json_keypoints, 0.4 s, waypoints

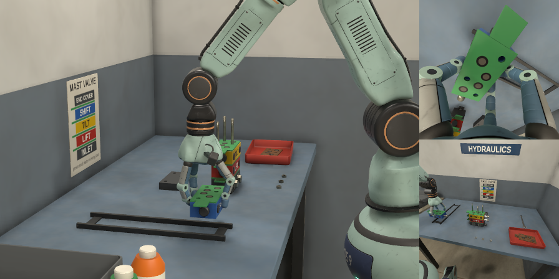R 371 -74 74, 1 0 -100, 92 -38 1, 46, tips 0 -52 147, 15 13 143, -15 13 143. Base. Camera 583 1232 505, -17 -96 -22, -98 17 0
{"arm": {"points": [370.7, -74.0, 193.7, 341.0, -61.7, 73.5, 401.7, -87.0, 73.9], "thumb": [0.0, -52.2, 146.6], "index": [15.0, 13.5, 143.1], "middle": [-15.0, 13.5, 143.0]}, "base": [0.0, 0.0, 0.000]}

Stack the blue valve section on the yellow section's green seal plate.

{"arm": {"points": [364.0, -136.5, 269.1, 340.3, -126.7, 149.2, 387.2, -146.2, 149.1], "thumb": [0.0, -21.7, 140.3], "index": [15.2, -5.7, 138.1], "middle": [-14.2, -5.6, 138.2]}, "base": [-0.1, 0.1, 0.000]}
